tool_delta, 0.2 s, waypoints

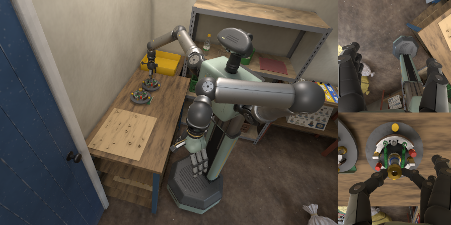R -88 1003 1510, 1 100 0, 17 0 99, 23, tips 0 -21 145, 23 77 145, 0 19 146, -23 78 145. L 125 626 405, 0 100 0, -52 0 86, 126, tips 0 76 145, 23 -74 147, 0 -74 147, -23 -74 147. Base. Camera 1135, 6 70 71, 100 -8 0

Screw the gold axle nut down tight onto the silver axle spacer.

R500500505500500500486t500509497i500500500m500486495r500500500 L500500500500500500500 B500500500
